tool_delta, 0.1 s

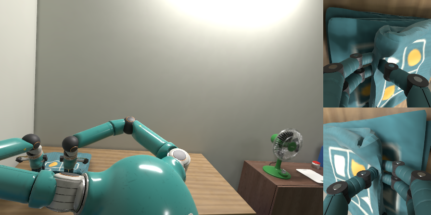R -394 586 981, -17 87 46, 18 49 -85, 0, tips 0 -6 144, 12 11 145, -12 11 147. L -519 584 951, -4 87 50, -23 -49 84, 0, tips 0 7 145, 12 -11 145, -12 -9 147. Base. Camera 669, 3 18 98, 99 -14 0

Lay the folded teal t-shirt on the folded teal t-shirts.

R501514501495500499499t500520489i500486493m500481491 L501486501505500499500t500479488i500513494m500519491
